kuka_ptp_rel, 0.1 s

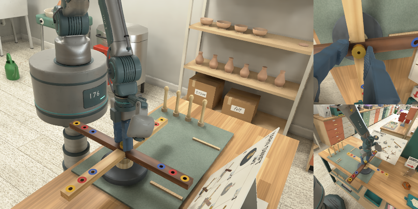R joints 27 41 105 1 28 84, 541 -256 114, 10 -4 -99, 92 -38 11, 38. Torso joints 304. Base. Camera 964 -811 654, -45 75 -48, 84 54 8

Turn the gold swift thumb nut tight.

PTP_REL {A1 -0.21, A2 -1.01, A3 -0.20, A4 0.42, A5 1.27, A6 -2.60}
GRIP(44.2)
